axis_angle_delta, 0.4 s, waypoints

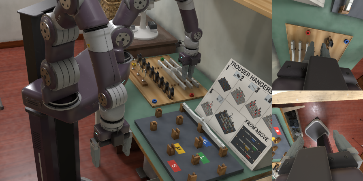R 310 -278 211, 0 0 -100, -52 -85 0, 94. L 299 458 137, 1 -1 -100, -63 -78 0, 23. Base. Camera 693 -936 931, -36 76 -53, 89 46 6

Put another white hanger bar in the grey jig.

right position: 0.0 0.0 0.0; rotation: -0.99 0.15 0.07 0.1
left position: -9.1 12.0 -4.1; rotation: 0.74 0.66 0.13 0.6
base: 0.0 0.0 0.0
